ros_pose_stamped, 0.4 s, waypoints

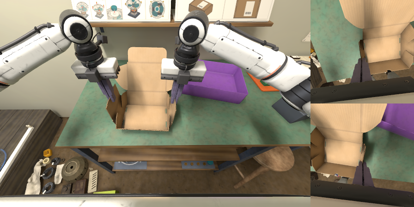R 460 -77 141, 0 5 -100, -5 -100 -5, 2. L 470 176 140, -1 -5 -100, -4 -100 5, 2. Base. Head 0 52. Camera 145 0 514, 62 0 -78, 0 -100 0
right_pose: {position: {x: 0.4598, y: -0.0766, z: 0.1406}, orientation: {x: -0.999, y: 0.023, z: 0.001, w: 0.026}}
right_gripper: {position: 0.0018}
left_pose: {position: {x: 0.4696, y: 0.1759, z: 0.1399}, orientation: {x: 0.999, y: -0.020, z: -0.002, w: 0.026}}
left_gripper: {position: 0.0018}
base: {forward: 0.0000, left: 0.0000, turn_left: 0.000}
head: {pan: -0.001, tilt: 0.902}

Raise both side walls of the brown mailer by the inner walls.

right_pose: {position: {x: 0.4597, y: -0.0658, z: 0.1425}, orientation: {x: -1.000, y: 0.020, z: 0.001, w: 0.018}}
right_gripper: {position: 0.0000}
left_pose: {position: {x: 0.4691, y: 0.1642, z: 0.1407}, orientation: {x: 1.000, y: -0.020, z: -0.002, w: 0.017}}
left_gripper: {position: 0.0000}
base: {forward: 0.0000, left: 0.0000, turn_left: -0.001}
